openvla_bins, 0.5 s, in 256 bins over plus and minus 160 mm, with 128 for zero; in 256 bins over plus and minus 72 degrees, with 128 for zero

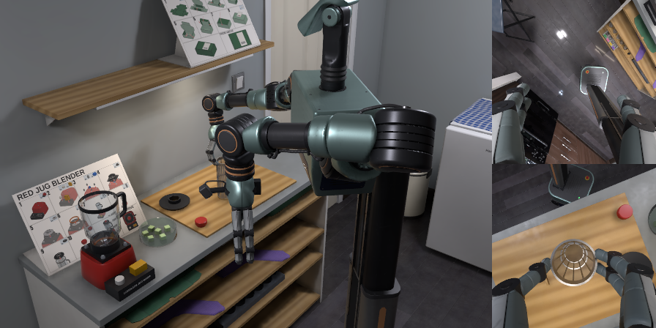R -90 -18 2136, 17 97 20, -86 24 -44, 60, tips 0 -40 145, 12 38 147, -12 37 146. L -9 152 1121, 2 89 46, -9 -46 89, 126, tips 0 75 145, 12 -74 147, -12 -74 147. Base. Camera 1158, -2 -89 -46

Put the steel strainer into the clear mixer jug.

100 142 64 129 143 137 93 128 128 128 128 128 128 128 127 128 128 128 128 128 128 128 255 128 128 128 128 128 128 128 128 128 128 128 128
